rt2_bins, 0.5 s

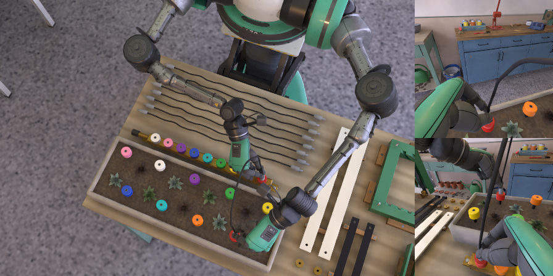R 515 179 95, 0 62 -78, 100 1 0, 0, tips 14 41 126, 16 53 126, 6 44 68, -10 41 61, -21 40 55. L 717 183 149, 6 -60 -80, -100 0 -7, 0, tips 15 -37 125, 16 -53 126, 6 -44 69, -10 -41 61, -22 -40 55. Base. Camera 902 270 1413, -31 -20 -93, -40 92 -7

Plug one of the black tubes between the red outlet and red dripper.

0 128 128 114 128 128 128 255 128 132 126 129 124 126 128 129 126 128 129 127 127 128 127 128 129 113 128 128 128 255 128 128 128 128 127 129 128 128 128 128 128 128 128 128 128 128 128 128
